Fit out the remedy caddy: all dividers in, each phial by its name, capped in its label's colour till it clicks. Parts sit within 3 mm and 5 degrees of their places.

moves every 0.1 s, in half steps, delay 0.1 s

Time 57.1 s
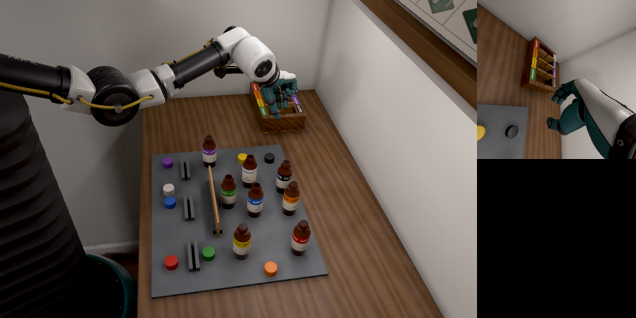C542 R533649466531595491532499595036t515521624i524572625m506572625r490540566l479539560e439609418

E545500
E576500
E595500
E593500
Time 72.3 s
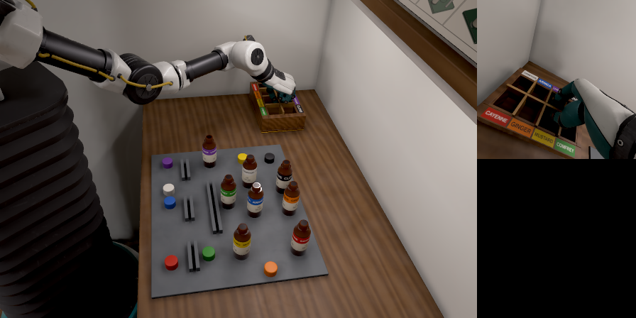C542 R537669506501598520599496515004t514537624i524556625m506556625r490543556l478542551e445618448

R498458500t501483500i500517500m500518500r500498506l500499503
R498438500i500509500m500509500r500499504l501499505
R498424500t500498500l500500503
R496420499r500500502
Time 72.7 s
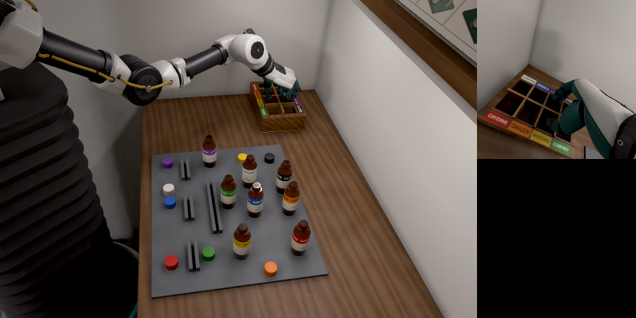C542 R537662506501598520599496515042t515519624i524575625m506576625r490540561l478540555e444618448

R498434500r500500502l500500502
R498452500r500500502
R498474500r500500502
Rr500500502l501499501
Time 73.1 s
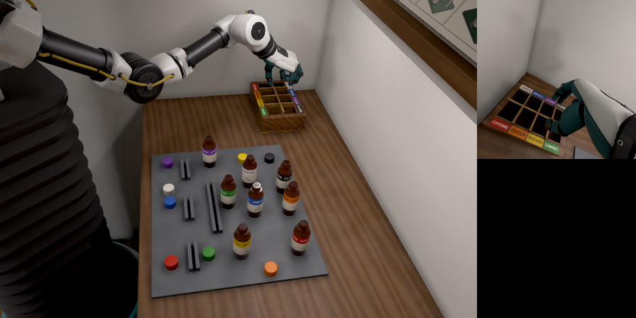C542 R537650506501598520599496515042t515518624i524575625m506576625r490540564l478540558e445617449

hold
Rr500500501
hold
Rt500499501i499501501m500499500
Rt500493502i498509502m500490496
R496496499t500482501i495520501m499475480
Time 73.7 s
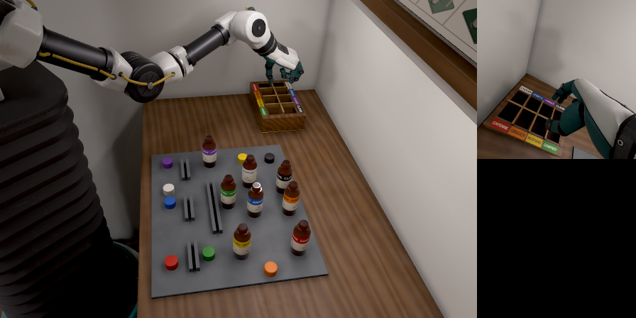C542 R537649506501598520599496515043t515517625i524577626m506575625r490540566l479539559e446616449

Rt500475499i494525498m500471460
Rt500478497i493519496m501481462
Ri496510497m501494477
Rm500498491
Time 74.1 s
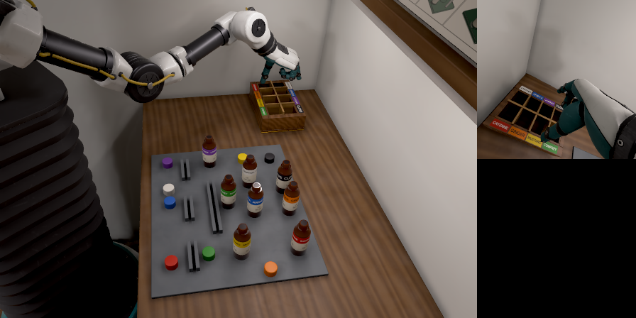C542 R537649506501598520599496515068t515491624i516604624m506544583r490540566l479539559e446617449

Rm500500494
hold
R498496488498502500500t500517502i499488502
R496496467494504499500
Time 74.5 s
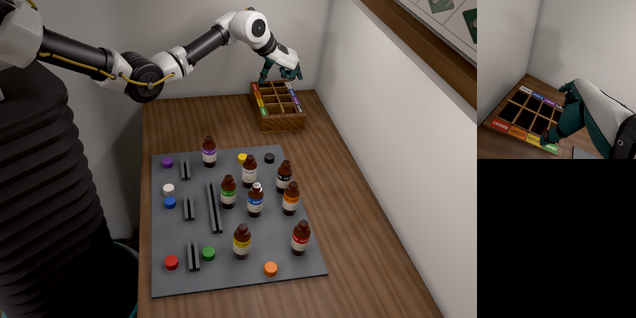C542 R537649506501598520599496515070t515489623i515605624m506543575r490540566l479539559e445617449

R499498437488508498500t500514501i500487501
R498498411484510498500t500509500i500489500
R499498393482512500500t500510500i500490500
R500498385482514500500t500510500i500490500
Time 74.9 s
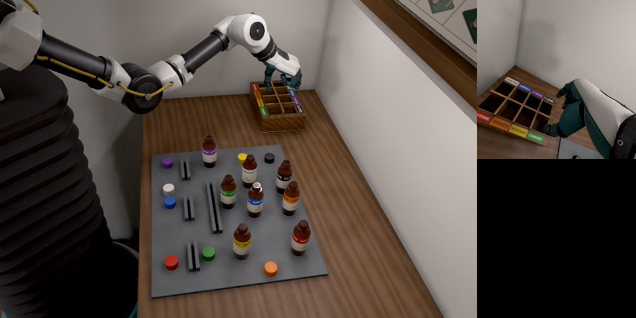C542 R537649493503599512599496509042t515508625i515587626m506543575r490540566l479539559e445621443

R500500383480514501500t500509500i500490500
R500500383480514501500t500504499i500494499m500500499
R500498383480514501500t502524494i503475494m500500497r500501498l500500498
R500498381480516501500t500502499i500495499m500501500r500501500l501500500
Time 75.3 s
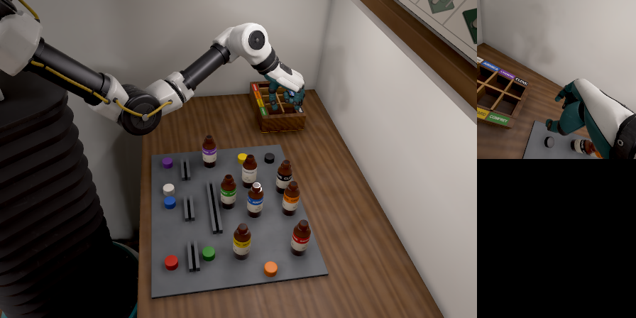C542 R537650469503600499600497501025t515519624i515575625m506543574r490540566l479539559e446627431

R500500381479516503500t501520495i502480495m500500499r500500499l500500499
R500500383479514503500t499490502i498510502m500500502r500500501l500500501
R500500383479514503500i499511502m500500501
R500500383479514503500r500500501
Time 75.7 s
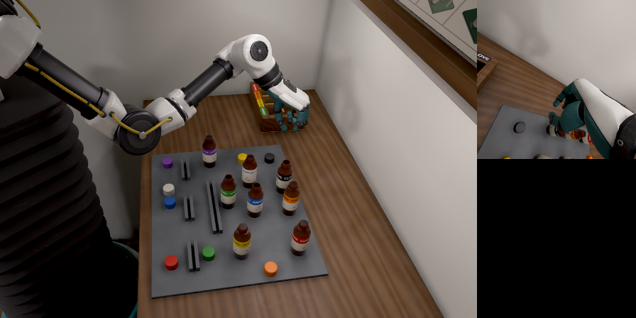C542 R538650445501599485600498491011t515528623i516565624m506543574r490540565l479539559e448629417

R500500381479516503500
R500498383479514505500
R500500383481514505500
R502500383481514505500
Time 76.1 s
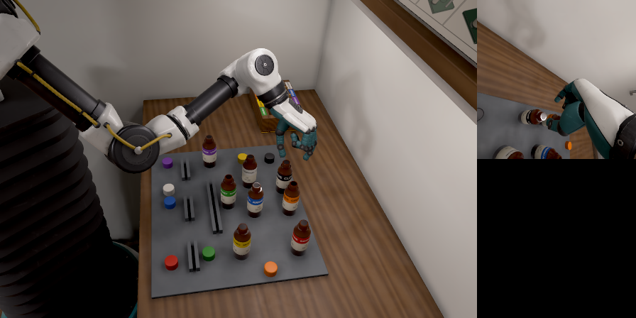C542 R539651421496596472598499481024t515519624i515574625m506544574r490540566l479539559e450628401

R502500381481516505500
R502498381481516505500
R502500387481514507500
R501500393481514507500
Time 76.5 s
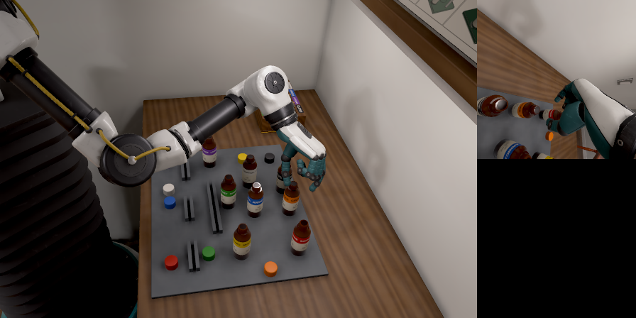C542 R539651398489591461596499471025t515519624i515574625m506544574r490540566l479539559e452623386

R500500411485512506500
R499498433490508503500
R499496462494504501500
R498496484
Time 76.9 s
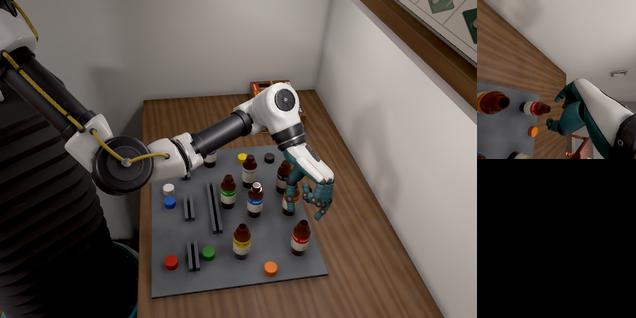C542 R539652381483587454594500465025t515519624i515574625m506544574r490540566l479539559e453618376

hold
hold
hold
hold
hold
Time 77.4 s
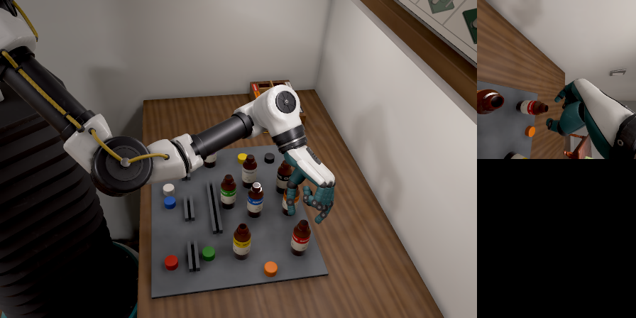C542 R540652380482587453593500464025t515519624i515574625m506544574r490540566l479539559e453617375

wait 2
R500512502t500505500i500496500
R502528502
R502534502t500505500i500496500
R500524502t500504500i500496500
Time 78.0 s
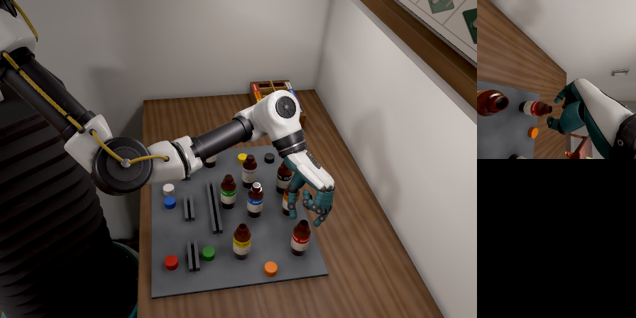C542 R540656380482587453593500464019t515523624i515571625m506544574r490540566l479539559e452618377

R498512502t500503500
Rt500503500i500496500
Rt500504500i500496500
Rt500504500i500496500
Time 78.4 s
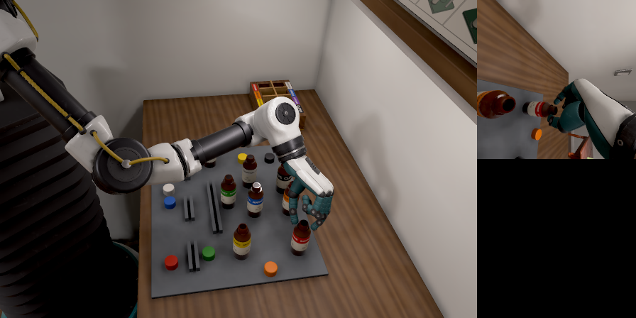C542 R540658380482587453593500464013t515527624i516567625m506544574r490540566l479539559e452620378

Rt500504500i500496500
Rt500504500i500496500
Rt500504500i500496500
Rt500502499i500498499
Rt501506498i501494498m500500498r500500499l500500499
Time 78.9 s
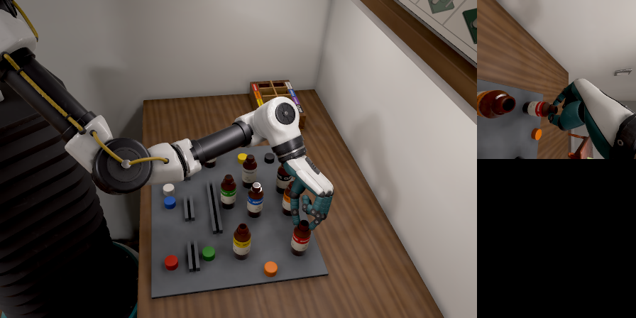C542 R540658380482587453593500464007t515531625i516563626m506544574r490540566l479539559e452620378

Rt501510497i501490497m500500497r500500497l501500497
Rt501511497i501490497m500500497
R498484502500498500500t501512497i501490497m500500497r500500497l501500497
R498462502500492500500i502490497m500500497r500500497
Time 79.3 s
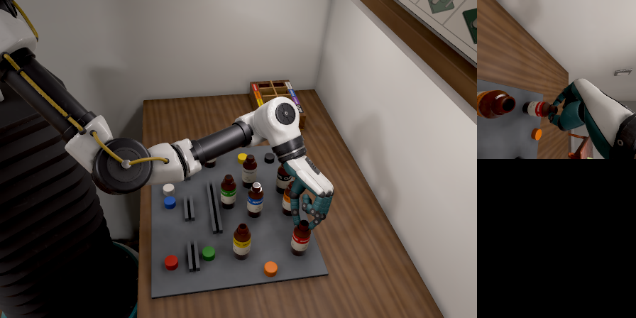C542 R540658380482587453593500464006t515532624i516562625m506544572r490540563l479539557e452620378

R497432506500484500500i502489497m500500497l500500498
R494408513500474500500t501512496m500500497r500500497l500500498
R491400535500468500500i501488496m500500497l500501498
R487406563500464500500m500500497r500501497l500501498
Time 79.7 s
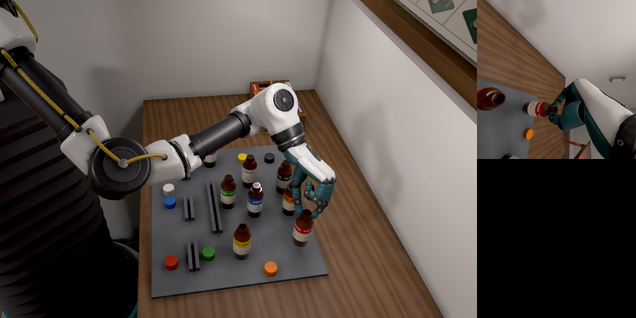C542 R540648381487587452596500474005t515532624i516562625m506544568r490540560l479539554e453614371

R485426591500464502500
R487444607500464502500m500500497l500501498
R488462617500464500500m500501498r500501499
R487474619500462500500
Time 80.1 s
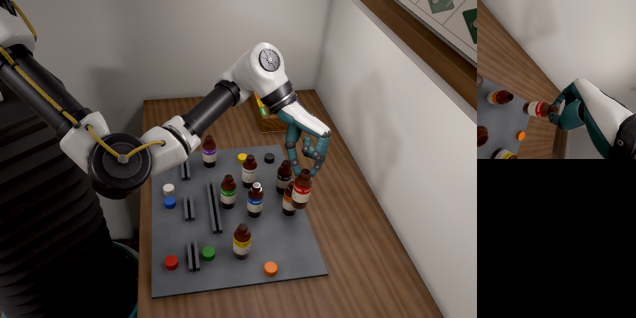C542 R538633396499587450600500498006t515532624i515561625m506544564r490541557l479541552e455613372

R485484621500462500500
R483492619500462500500r499501499l500501500
R484496617500464500500
R485498619500462500500
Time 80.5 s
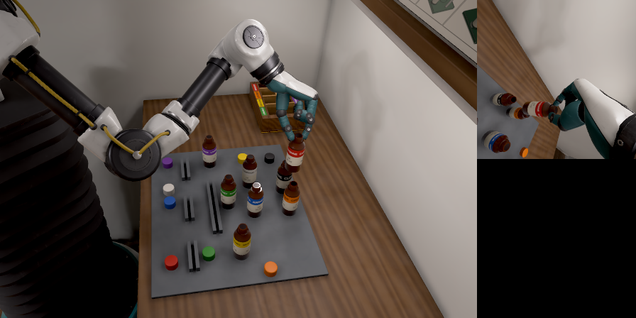C542 R536630419511586451597500523006t515532624i515561625m506545563r490542557l478541551e453624392

R485498619500462500500
R483500619500462500500
R484500617500464498500
R484500617502464498500
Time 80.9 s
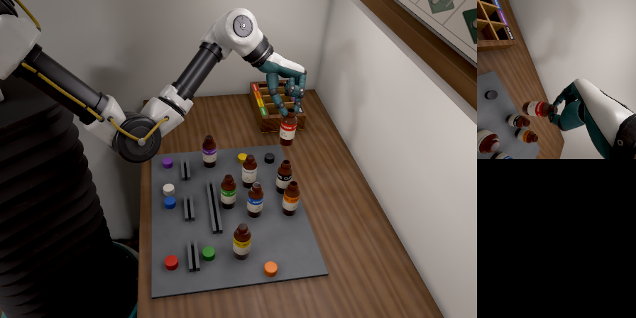C542 R534630443523586455588501547006t515532624i515561625m506545563r490542556l478542551e448629413

R484500617502462500500
R484498617502462500500
R484498615500464500500
R484500617500464500500
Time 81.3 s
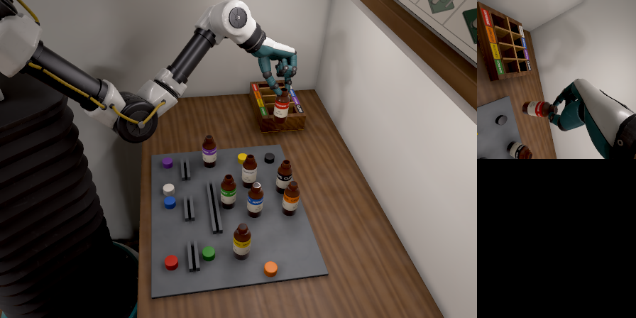C542 R532631466533587463574500567006t515532624i515561625m506545563r490542556l478542551e444629429

R486500617500462500500
R486500617502462500500
R486498615502462498500
R484498615502462498500
